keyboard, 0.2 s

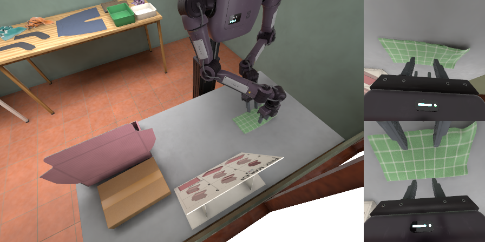R 448 831 564, 2 100 -4, 89 0 46, 39. L 405 830 647, 23 87 -44, 89 0 46, 48. Base. Camera 885, -4 83 56, 100 4 0

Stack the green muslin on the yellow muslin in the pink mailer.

R> f7 L> f5 w1
